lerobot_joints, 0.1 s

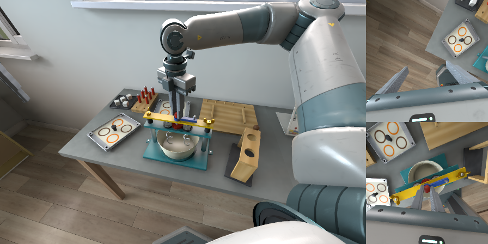R joints 117 38 -103 117 -70 85 -40, 512 -160 223, 0 0 -100, -90 -43 0, 21. L joints 118 44 -105 72 -72 101 -152, 679 387 312, 0 0 -100, 0 -100 0, 128. Torso joints 637. Base. Head -22 44. Camera 132 -30 566, 66 -27 -70, -37 -93 0
{"right_j1.pos": 116.6, "right_j2.pos": 37.9, "right_j3.pos": -102.8, "right_j4.pos": 116.8, "right_j5.pos": -69.9, "right_j6.pos": 84.6, "right_j7.pos": -39.7, "right_grip.pos": 16, "left_j1.pos": 118.0, "left_j2.pos": 43.5, "left_j3.pos": -104.8, "left_j4.pos": 72.1, "left_j5.pos": -72.4, "left_j6.pos": 100.6, "left_j7.pos": -152.3, "left_grip.pos": 100, "t1.pos": 637.0, "forward.pos": 0.0, "left.pos": 0.0, "turn_left.pos": 0.0, "pan.pos": -22.0, "tilt.pos": 43.9}

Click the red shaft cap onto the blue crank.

{"right_j1.pos": 116.1, "right_j2.pos": 37.9, "right_j3.pos": -103.0, "right_j4.pos": 117.1, "right_j5.pos": -70.4, "right_j6.pos": 84.2, "right_j7.pos": -39.6, "right_grip.pos": 8, "left_j1.pos": 118.0, "left_j2.pos": 43.5, "left_j3.pos": -104.9, "left_j4.pos": 72.0, "left_j5.pos": -72.5, "left_j6.pos": 100.6, "left_j7.pos": -152.4, "left_grip.pos": 100, "t1.pos": 636.9, "forward.pos": -0.1, "left.pos": 0.0, "turn_left.pos": 0.0, "pan.pos": -21.8, "tilt.pos": 43.9}
